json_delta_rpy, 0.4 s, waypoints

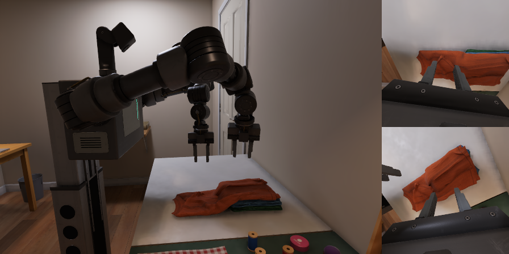R 568 -71 218, 2 27 -96, 98 -18 -3, 43. L 416 44 158, 1 -12 -99, 100 -8 2, 41. Base. Camera 403 -848 468, -3 98 -18, 100 3 -2

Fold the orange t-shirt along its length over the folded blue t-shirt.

{"right": {"position": {"x": -31.3, "y": -7.7, "z": 3.7}, "rotation": {"roll": 0.7, "pitch": -0.1, "yaw": 11.2}}, "left": {"position": {"x": -8.3, "y": 33.6, "z": 3.6}, "rotation": {"roll": -0.3, "pitch": 0.7, "yaw": 5.5}, "grip": 0.40}}
